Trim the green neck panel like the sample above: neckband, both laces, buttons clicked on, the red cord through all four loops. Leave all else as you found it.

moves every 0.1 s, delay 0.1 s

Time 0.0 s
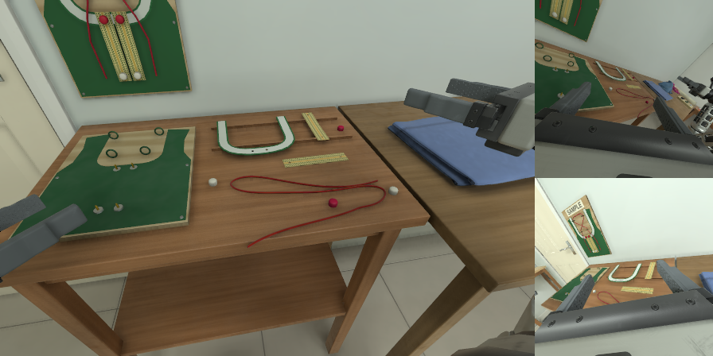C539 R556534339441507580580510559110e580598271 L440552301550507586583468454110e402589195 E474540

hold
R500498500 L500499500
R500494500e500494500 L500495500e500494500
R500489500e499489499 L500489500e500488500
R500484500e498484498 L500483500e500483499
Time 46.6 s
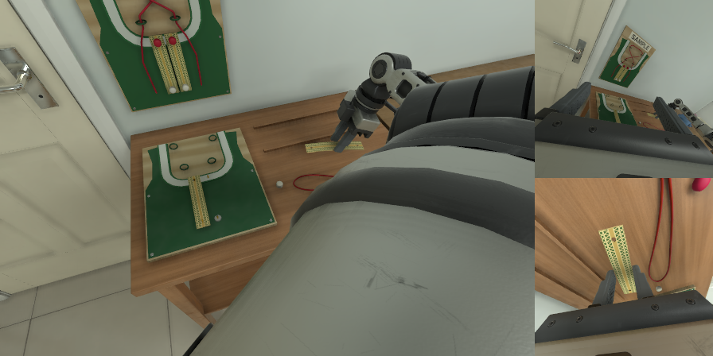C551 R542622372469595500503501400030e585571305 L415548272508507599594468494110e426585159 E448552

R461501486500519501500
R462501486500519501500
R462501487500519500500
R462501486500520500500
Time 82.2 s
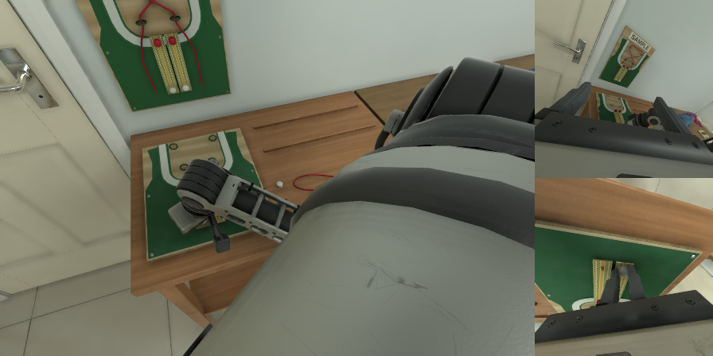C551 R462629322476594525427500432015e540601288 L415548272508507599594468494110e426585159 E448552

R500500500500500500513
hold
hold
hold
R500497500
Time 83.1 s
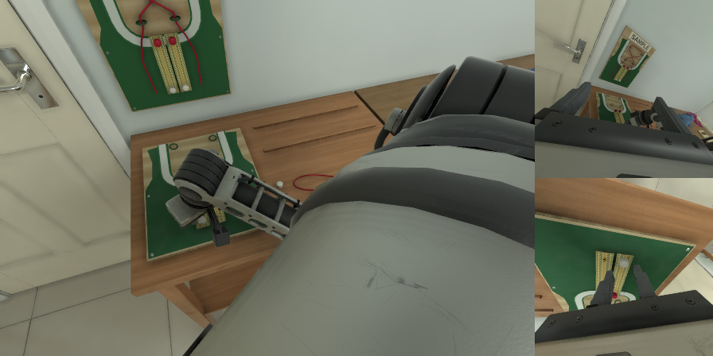C551 R462623323477594525427500432034e539601290 L415548272508507599594468494110e426585159 E448552

R519491534499503499500
R524499541499504499500
R528502542499504499500
R533502538499504499500
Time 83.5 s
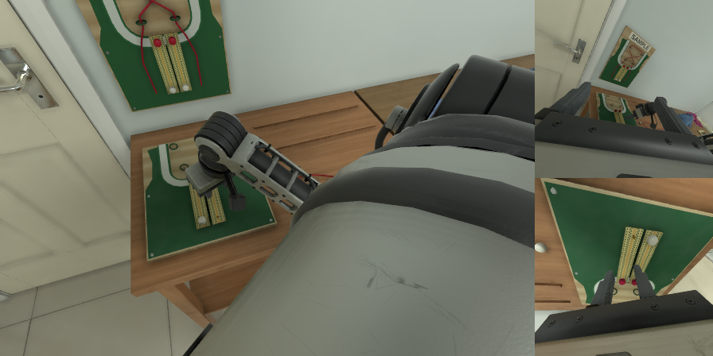C551 R473619340479595524423500436034e543598298 L415548272508507599594468494110e426585159 E448552

R539502530499505499500
R544502521499505499500
R548502512500504499500
R548504506500504499500
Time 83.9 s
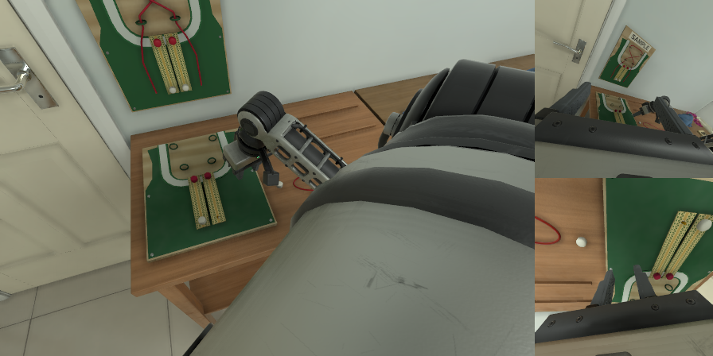C551 R492620350482595524419500441034e555595297 L415548272509507599594468494110e426585159 E448552

R545508502499503499500
R535512501499503499500
R518516500
R506516500
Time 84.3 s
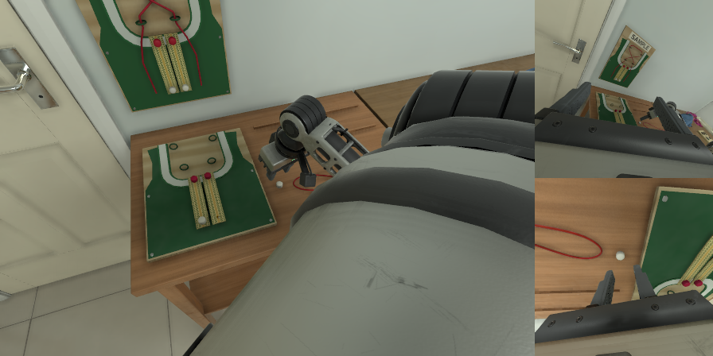C551 R506624351484596524417500445034e564593291 L415548272509507599594468494110e426585159 E448552

R501510500
hold
hold
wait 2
R498506499500500500494
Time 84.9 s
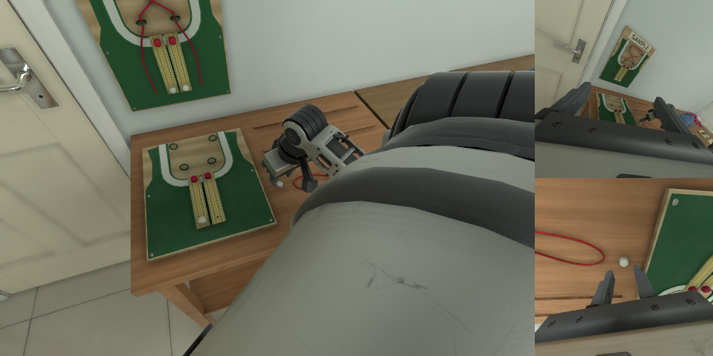C551 R507628351484596524417500445034e565593289 L415548272508507599594468494110e426585159 E448552

R498512499
R499514499
R500513500501500501500
R500508499
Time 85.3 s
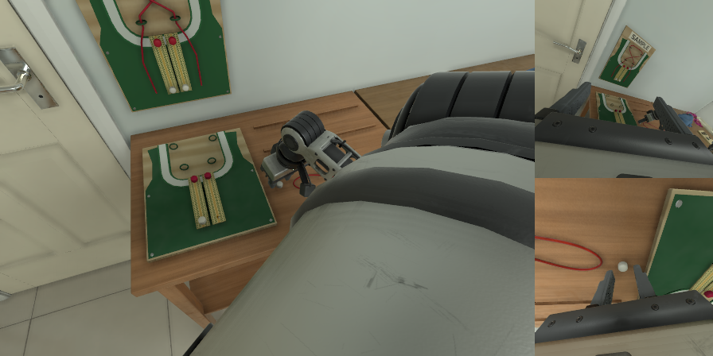C551 R506632351484596524417500445034e565593287 L415548272508507599594468494110e426585159 E448552

R500502499500500500500
hold
hold
hold
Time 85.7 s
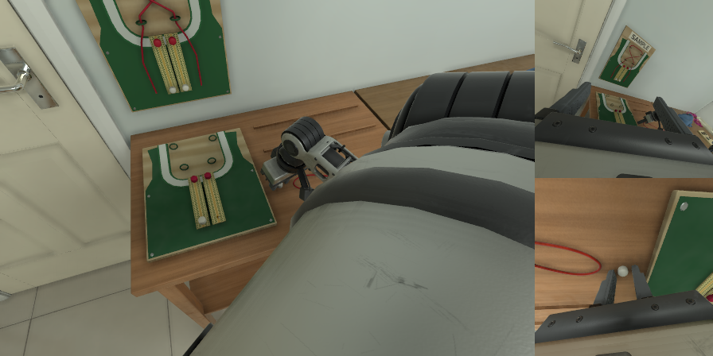C551 R506634350484596525417500445028e565594287 L415548272508507599594468494110e426585159 E448552

R500500500500500500472
hold
hold
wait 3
R500490500
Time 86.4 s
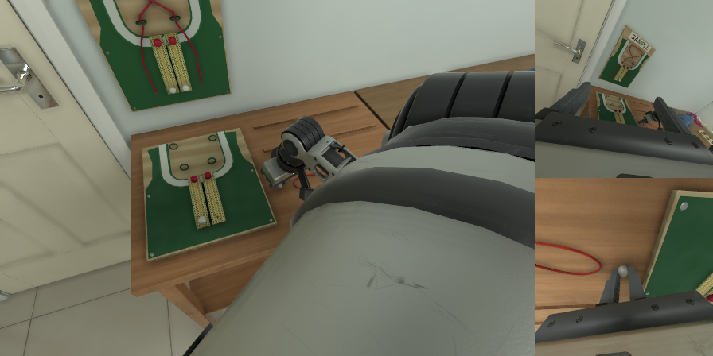C551 R506634350484596524417500445015e565594287 L415548272508507599594468494110e426585159 E448552

R499480500
R493471500500499500500
R485469500500498500500
R470478499500497500500
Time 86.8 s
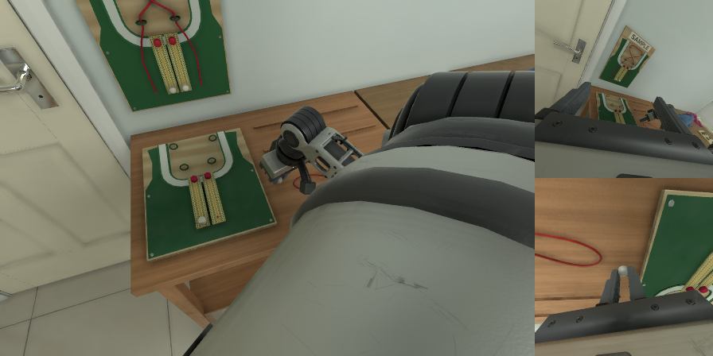C551 R505626350483596525417500444015e565593289 L415548272508507599594468494110e426585159 E448552

R457491497500496500500
R451499492500495500500
R452501485500494500500
R461501473500494500500
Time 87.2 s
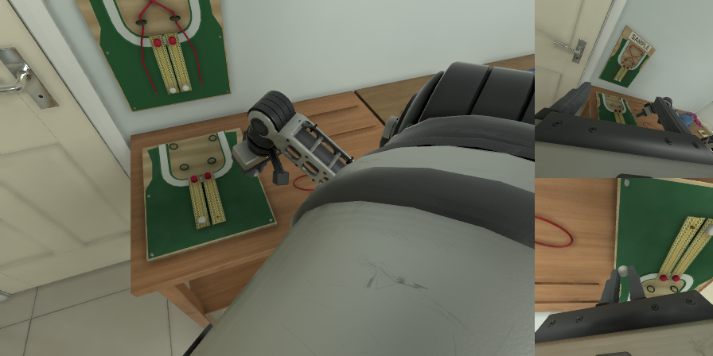C551 R486620348482596523421500439015e550596299 L415548272508507599594468494110e426585159 E448552

R470501462500495501500
R478502456500495501500
R483503458499495500500
R487506470
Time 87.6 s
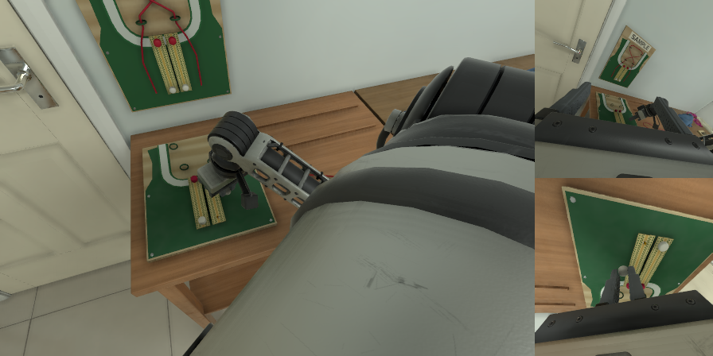C551 R473621332480595522426500433015e545599294 L415548272508507599594468494110e426585159 E448552

R489508483500499500500
R494506492
hold
hold
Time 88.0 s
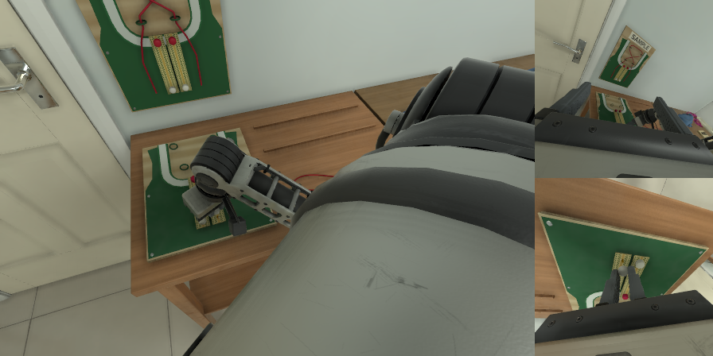C551 R470623325480595522427500431015e544600291 L415548272508507599594468494110e426585159 E448552

R500500501
hold
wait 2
R500505500
R501511500
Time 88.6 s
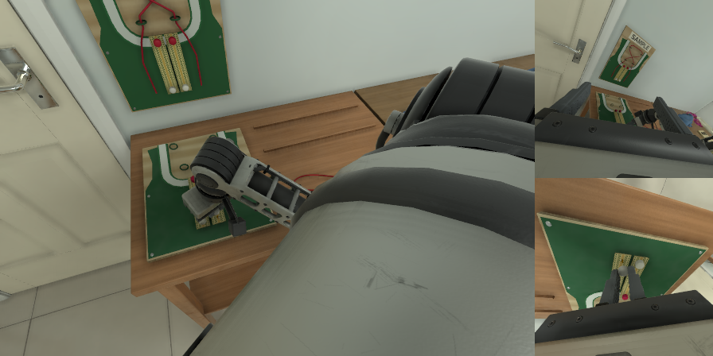C551 R469624325480595522427500431015e544600291 L415548272508507599594468494110e426585159 E448552

R501512500
R500509501
R500508500
R500508500
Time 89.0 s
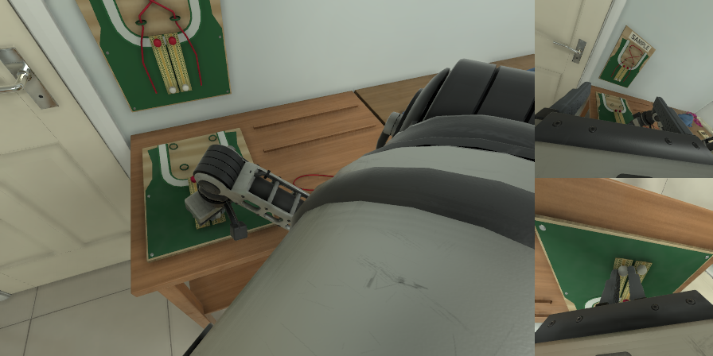C551 R470628325480595522427500431015e545600291 L415548272508507599594468494110e426585159 E448552

R500508500
R501508500
R501508500
hold
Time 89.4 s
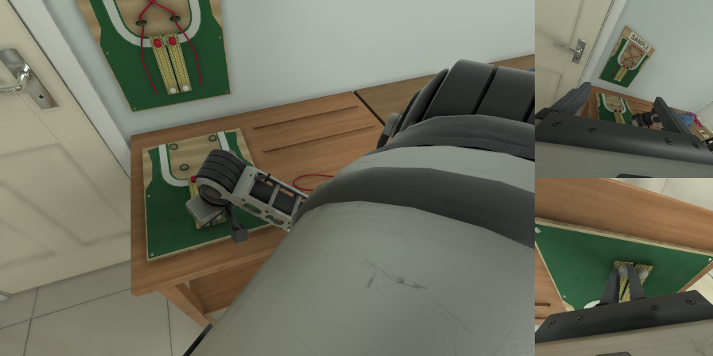C551 R469630325479595522427500431015e546600290 L415548272508506599594468494110e426585159 E448552

hold
R501503501
R501499501
R501498501
hold
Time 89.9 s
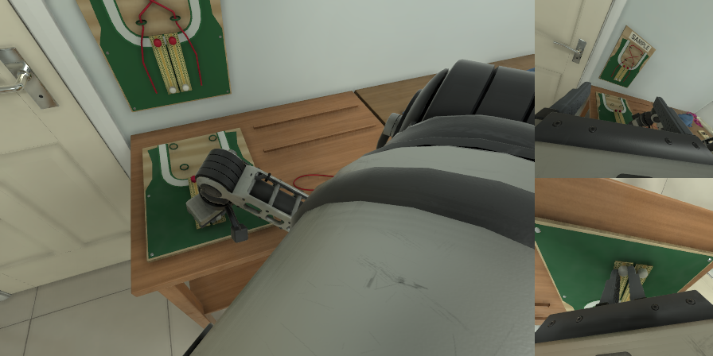C551 R470629325480596521428500431015e546600290 L415548272508507599594467494110e426585159 E448552

hold
hold
hold
R500500500500500500500
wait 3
R500500500500500500512
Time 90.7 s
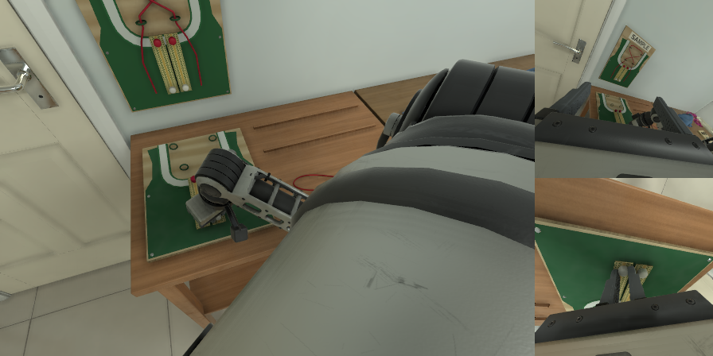C551 R470629325479595521428500431015e546600290 L415548272508507599594468494110e426585159 E448552

hold
hold
hold
R500496500
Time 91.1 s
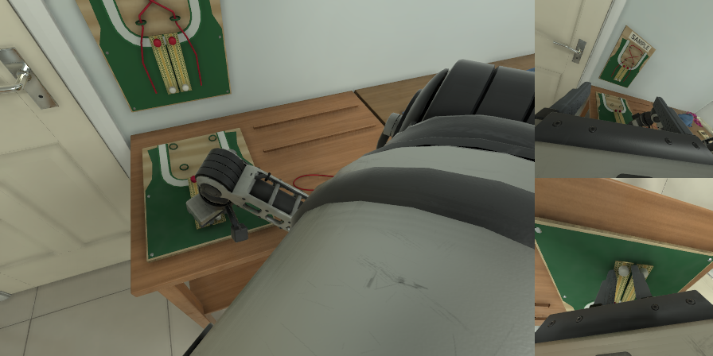C551 R470629325479595521427500431027e546600290 L415548272508507599594468494110e426585159 E448552

R500486500
R502477503500498500504
R508476510500493499500
R513481518500488499500
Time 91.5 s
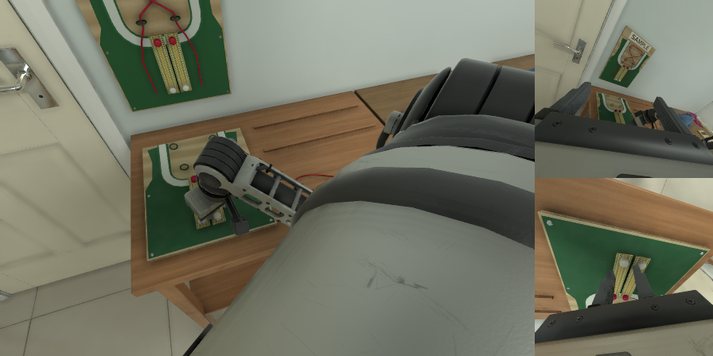C551 R471623326479596521429500429031e544600292 L415548272508507599594468494110e426585159 E448552

R517490525500484499500
R520498527500482499500
R521501527500481499500
R521501525500481499500
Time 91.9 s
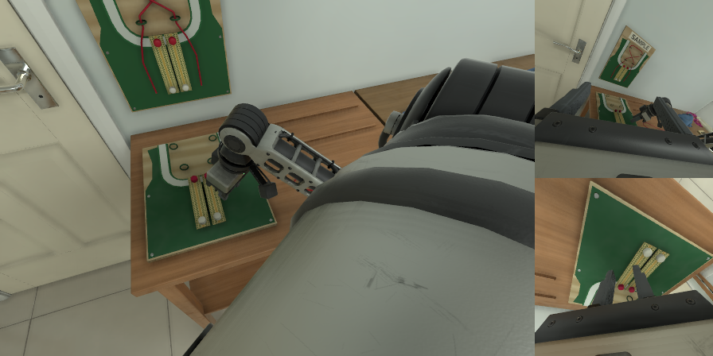C551 R478619336476596515449501414031e551596301 L415548272508507599594468494110e426585159 E448552

R523501521500482498500
R525501516500482498500
R527501510500482499500
R529501505500481499500
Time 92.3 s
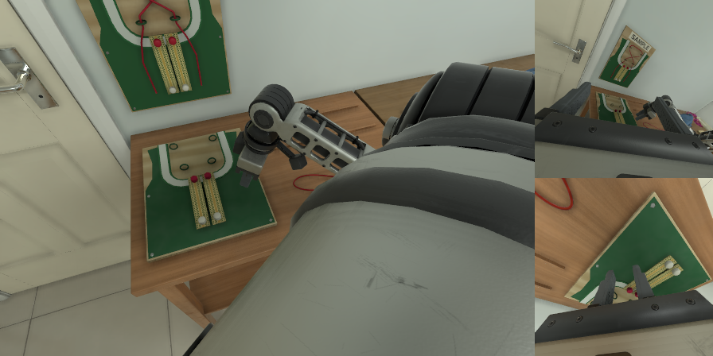C551 R490619345475596507478502403031e565587308 L415548272508507599594468494110e426585159 E448552

R531501499500481498500e527485496
R532501494500482498500e527486491
R534501489500482499500e529484486
R536501485500481499500e530483482
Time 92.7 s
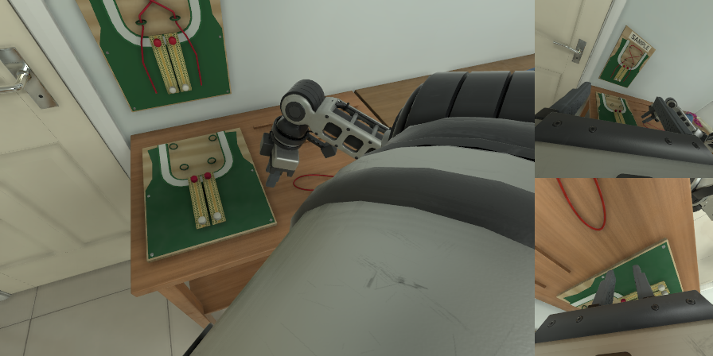C551 R502620344475597501502502400031e574582306 L415548272509507599594468494110e426585159 E448552

R538501480499481498500
R539501477499481498500
R540501475500481499500
R541501474500481499500
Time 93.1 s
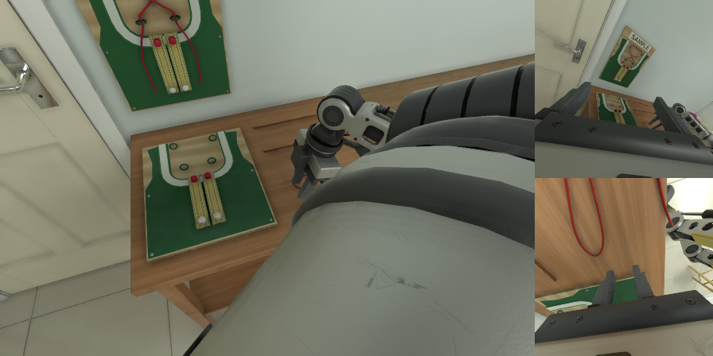C551 R519620335478597494530501405031e587574296 L415548272509507599594468494110e426585159 E448552

R541501474500482498500e515489458
R539504475500482498500e504501452
R536511477501483497500e498505454
R528516482501487497500e495504464
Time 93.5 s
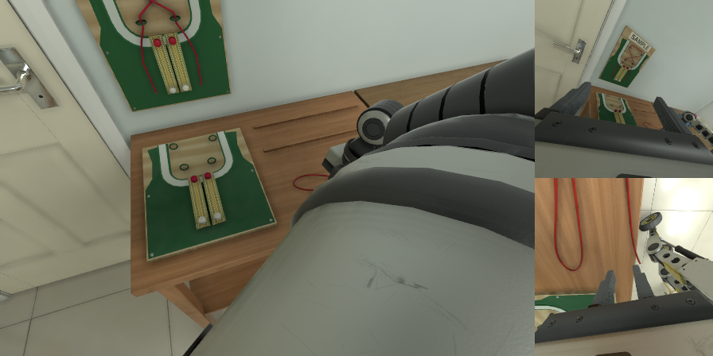C551 R538622323483598489557501418031e593569273 L415548272508507599594468494110e426585159 E448552

R514520490501493496500e495505481
R504519497502498497500
hold
hold
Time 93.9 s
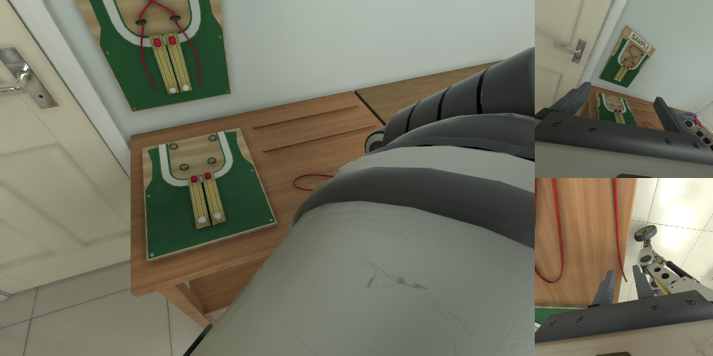C551 R542629320487599490562500422031e592571268 L415548272508507599594468494110e426585159 E448552

R500500501
hold
hold
hold
R499506501503503495482
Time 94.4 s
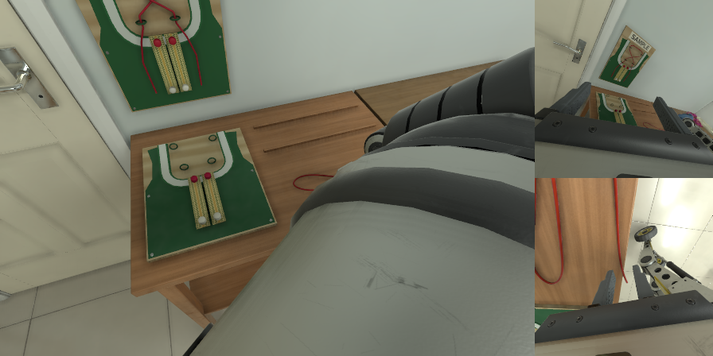C551 R542629320487599490562500422031e592571268 L415548272508507599594468494110e426585159 E448552

R498512502506506491500
R497514502506505493500
R498512502503502496500
R500507501501501498500
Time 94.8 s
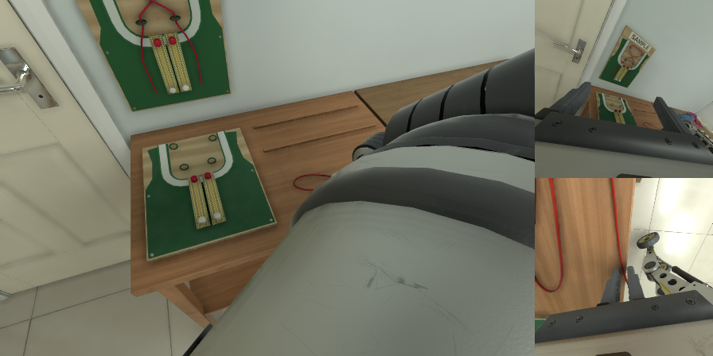C551 R541633321496600497557500418013e590573268 L415548272508507599594468494110e426585159 E448552

hold
R500501500
hold
R500501500500500500487
hold
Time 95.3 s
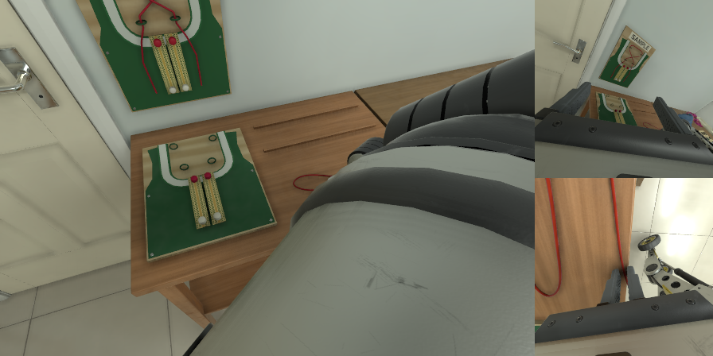C551 R541635321497600498557500417013e590574268 L415548272508507599594468494110e426585159 E448552

hold
hold
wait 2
R500491499
R499482500
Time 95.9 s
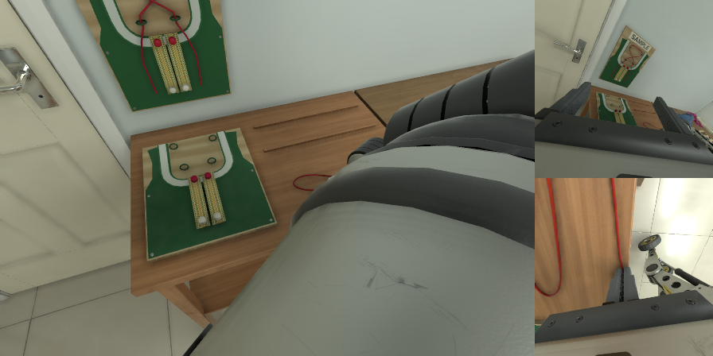C551 R541635321498600498556500417003e590573268 L415548272508507599594468494110e426585159 E448552

R494475506500503500500
R488475514500508501500
R479484524500513501500e484521528
R472496530500516501500e477525536
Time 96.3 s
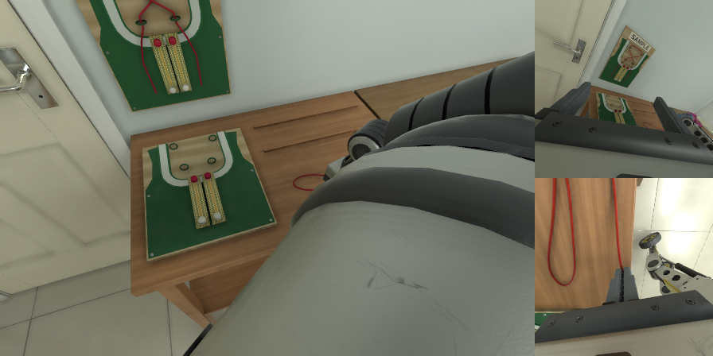C551 R538625324497600498552500414003e589574273 L415548272508507599594468494110e426585159 E448552

R469501533500517501500e481516543
R469502533501518502500e482510541
R470502529501518502500e483506537
R470502524501518502500e482506531
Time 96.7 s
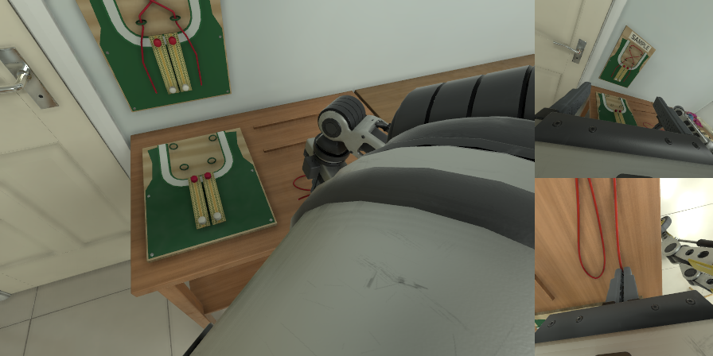C551 R526625338495600500529501404003e581582290 L415548272508507599594468494110e426585159 E448552

R471501520501518502500e477510522
R472501517501518502500
R473501514500518502500
R474502511500518502500
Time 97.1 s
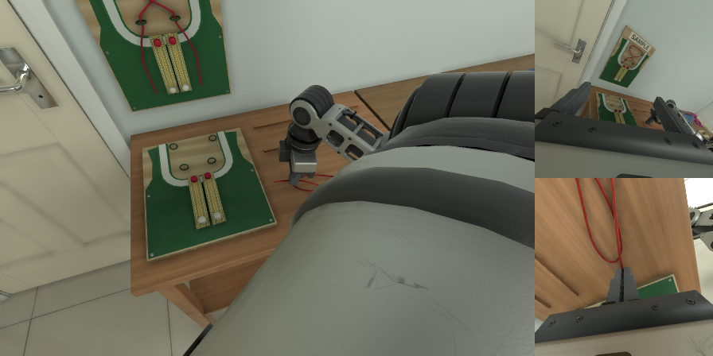C551 R513625347493600502502503400003e571586300 L415548272508507599594468494110e426585159 E448552

R474502509501518502500
R474502507501518501500
R474501506500518501500
R475501504500518502500
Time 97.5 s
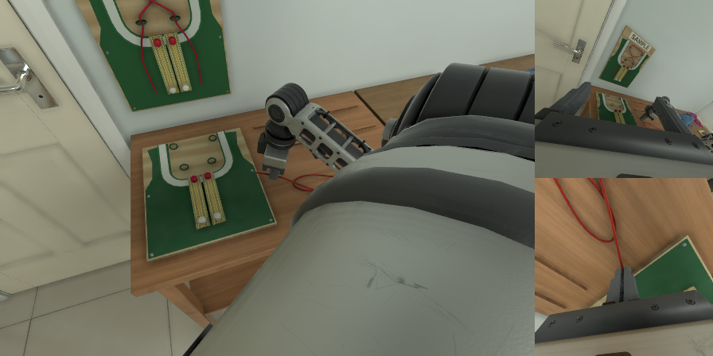C551 R501626351491599505474503403003e559591304 L415548272508507599594468494110e426585159 E448552

R475502503501518502500
R475502502501518502500
R475501502501517502500
R476502502500517501500
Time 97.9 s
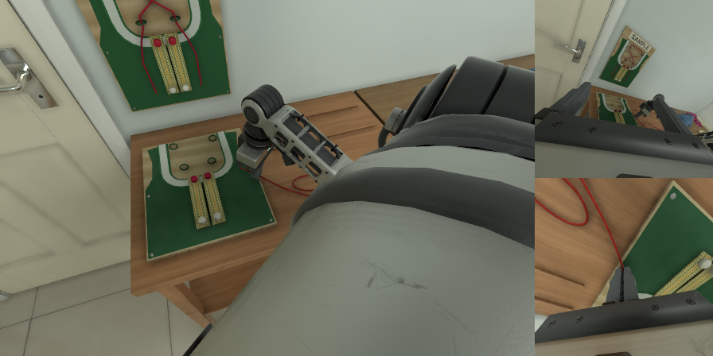C551 R490627353490599508449502414003e548595304 L415548272508507599594468494110e426585159 E448552

R476502502500518501500
R475502501500518502500
R474502502501518502500
R475504503501516501500
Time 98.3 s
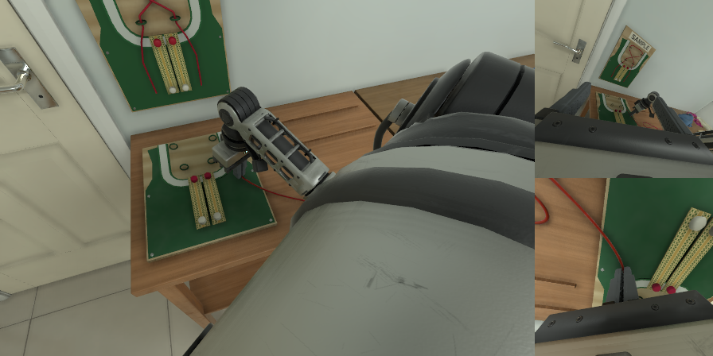C551 R478628353491599511426501433003e533598303 L415548272508507599594468494110e426585159 E448552

R479507505500511501500
R484509505500505501500
R491506504
hold
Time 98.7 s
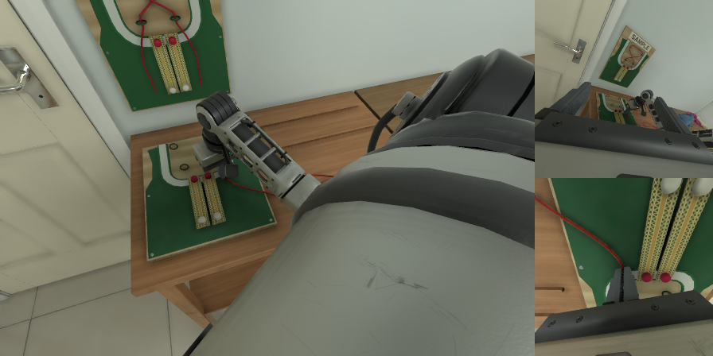C551 R470631355492599513417500444003e526597303 L415548272508507599594468494110e426585159 E448552

hold
hold
hold
R498500503
R495501507
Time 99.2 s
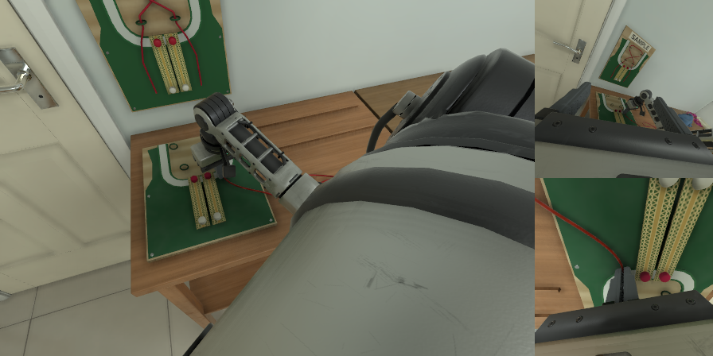C551 R469631356491599513417500444003e526597303 L415548272508507599594468494110e426585159 E448552

R493501509500501500500
R493500509500504500500
R491500509500509500500
R490499509501514500500
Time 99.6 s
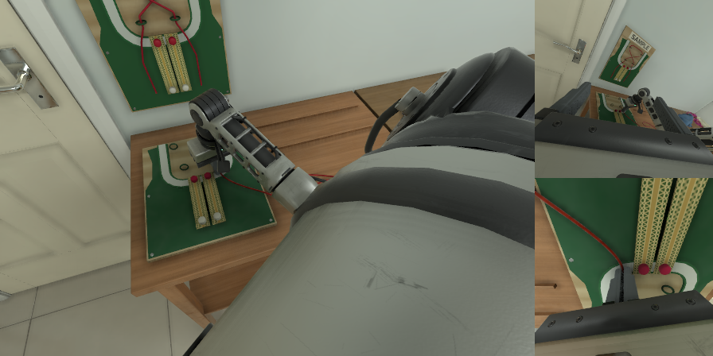C551 R466631360492599513414500450003e522596306 L415548272508507599594468494110e426585159 E448552

R490499509501517500500
R491499508500516500500
R494499505500509501500
R499500501500503500530
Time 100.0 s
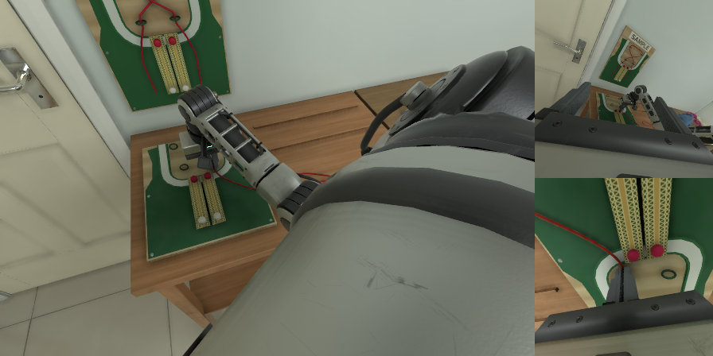C551 R463631363495599514405500468003e516594306 L415548272508507599594468494110e426585159 E448552

R500499500
hold
R500500500
R500501501
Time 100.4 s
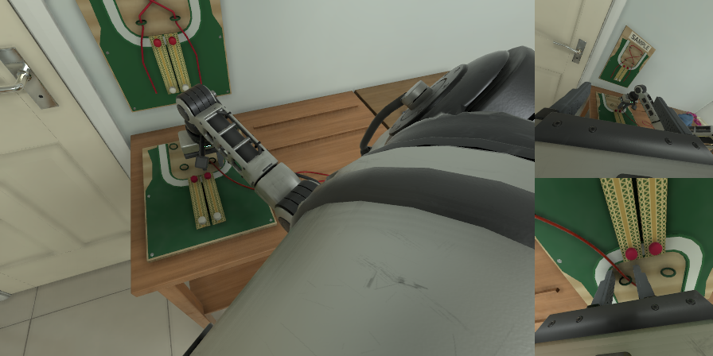C551 R462630363495599515405500469033e515594306 L415548272508507599594468494110e426585159 E448552

R498502507
R496503514
R495503517
R494501516
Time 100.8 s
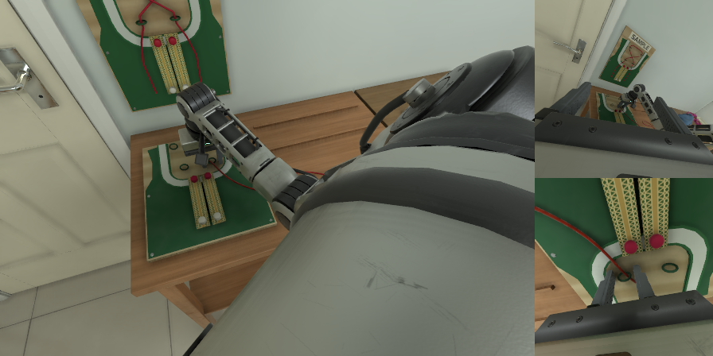C551 R461631368495599515405500469033e513592310 L415548272508507599594468494110e426585159 E448552

R497500510
hold
R500500501
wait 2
R500500500500500500467
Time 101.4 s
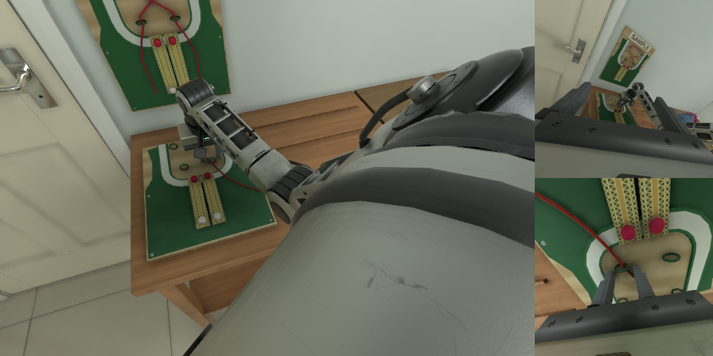C551 R460631371495599515405500469033e512591311 L415548272508507599594468494110e426585159 E448552

hold
hold
hold
hold
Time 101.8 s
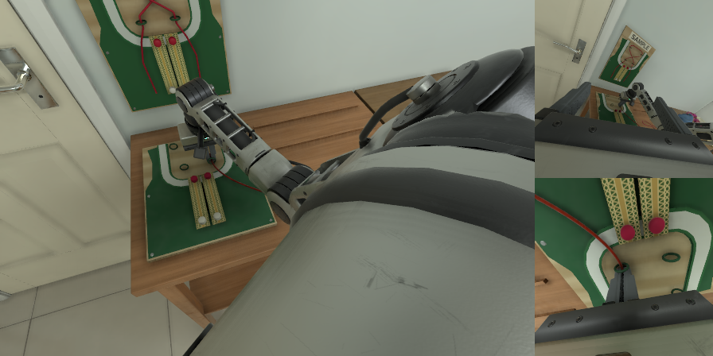C551 R460631371495599515405500469003e512591311 L415548272508507599594468494110e426585159 E448552

hold
R497500501500494500500
R493499503500488500500
R491499504500485500500
R490499504500484500500
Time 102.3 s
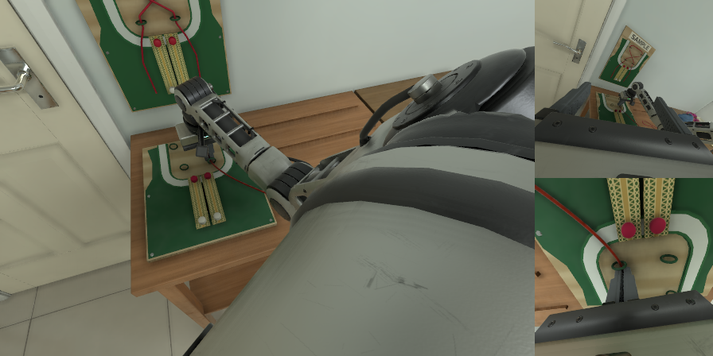C551 R458631371494599514409500458003e512590313 L415548272508507599594468494110e426585159 E448552

R489499504500484500500
R488499504500484500500
R486500503499483500500
R485501502499484499500
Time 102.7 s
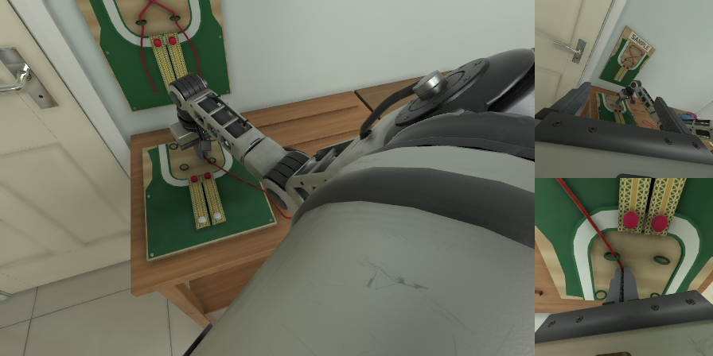C551 R453631373491599512422501437003e510587316 L415548272508507599594468494110e426585159 E448552

R485501502499484499500
R485500502499484500500
R485500503499485500500
R487501502499486499500
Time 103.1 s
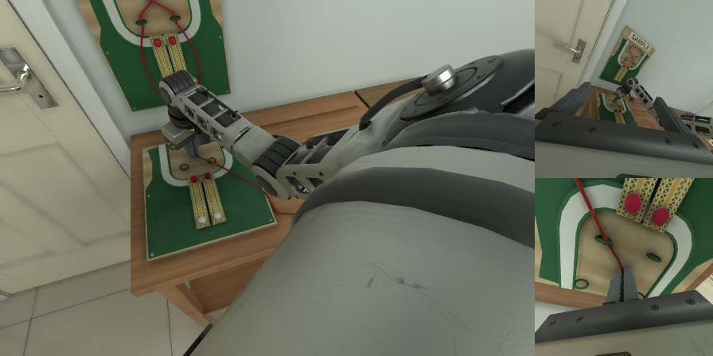C551 R447631374490599508440500420003e506583320 L415548272508507599594468494110e426585159 E448552

R492501501500491499500
R498500500500497500525
hold
R500500500
